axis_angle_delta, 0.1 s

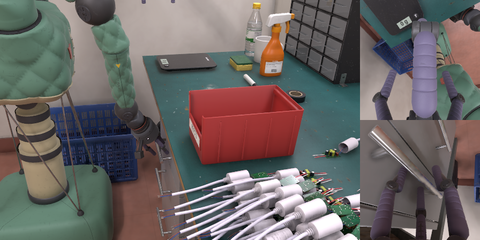R 470 -226 517, 48 26 -84, -87 0 -49, 48. L 493 -46 1006, 0 0 -100, 0 -100 0, 102. Camera 323 -1317 1228, 17 86 -47, 98 -19 1

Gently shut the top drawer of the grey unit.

right position: -0.7 -0.3 1.1; rotation: -0.14 -0.99 0.00 0.4
left position: 0.0 0.0 0.0; rotation: -0.74 -0.64 0.22 0.1
